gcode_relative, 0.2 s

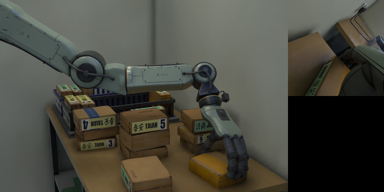R 654 -437 28, -21 0 -98, 4 -100 0, 115, tips 20 -18 144, 27 135 142, 5 133 146, -16 132 142. Base. Camera -23 -1221 521, 46 84 -27, 88 -48 -1

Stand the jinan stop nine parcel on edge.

G91 G1 X0.0 Y0.1 Z12.6
M100 (thumb) -0.5 -1.1 0.0
